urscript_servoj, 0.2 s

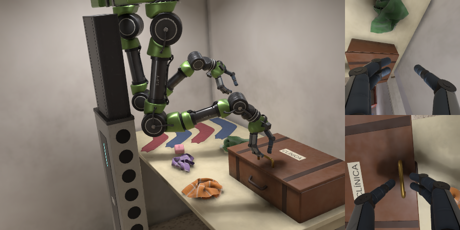R joints 27 -19 124 8 -61 147, 389 -397 198, 5 -26 -96, -100 0 -5, 30, tips 0 -24 145, 12 23 147, -12 23 147. L joints -32 -3 132 -30 -67 -129, 511 5 375, 48 -32 -82, 87 30 39, 49, tips 0 34 145, 12 -33 146, -12 -33 147. Torso joints 761. Base. Camera -450 -1434 815, 38 87 -31, 90 -42 -9
servoj([0.4742, -0.3290, 2.1651, 0.1483, -1.0606, 2.5602]) # right
rq_move(195) # right
set_thumb([0.000, -0.024, 0.145]) # right
set_index([0.012, 0.023, 0.147]) # right
set_middle([-0.012, 0.023, 0.147]) # right
servoj([-0.5661, -0.0499, 2.2961, -0.5157, -1.1651, -2.2447]) # left
rq_move(156) # left
set_thumb([0.000, 0.034, 0.145]) # left
set_index([0.012, -0.033, 0.146]) # left
set_middle([-0.012, -0.033, 0.147]) # left
set_torso([0.761])
set_base([0.000, 0.000, 0.0000])

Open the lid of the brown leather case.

servoj([0.4816, -0.3287, 2.1390, 0.1568, -1.0361, 2.5471]) # right
rq_move(194) # right
set_thumb([0.000, -0.024, 0.146]) # right
servoj([-0.6501, -0.0512, 2.3171, -0.4787, -1.0787, -2.2733]) # left
rq_move(154) # left
set_index([0.012, -0.032, 0.147]) # left
set_middle([-0.012, -0.032, 0.147]) # left
